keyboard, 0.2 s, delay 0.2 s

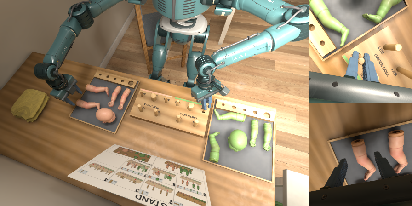R -445 661 371, 0 100 0, 35 0 94, 59. L 176 659 299, 17 93 -33, -89 0 -45, 11. Base. Camera 755, -8 90 44, 100 8 0

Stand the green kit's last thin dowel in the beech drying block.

L> f4 x11
